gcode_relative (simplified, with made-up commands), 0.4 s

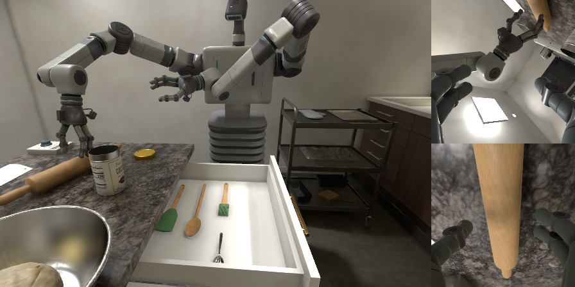R 617 -535 226, 20 -5 -98, 26 97 0, 73, tips 0 -45 146, 12 45 147, -12 45 147. L 423 -299 393, 54 -83 -13, 70 54 -47, 74, tips 0 46 145, 12 -45 146, -12 -45 146. Camera 1236 -2 493, -93 -10 -35, -10 100 -1

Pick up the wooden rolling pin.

T1 G91 G1 X1.8 Y-0.6 Z-38.4 A0.0 B0.0 C0.0 S58.4
T1 M100 (thumb) 0.0 6.9 -0.1
T1 M100 (index) 0.0 -9.4 -0.2
T1 M100 (middle) 0.0 -9.4 -0.2
T2 G91 G1 X0.0 Y0.0 Z0.0 A0.0 B0.0 C0.0 S74.4
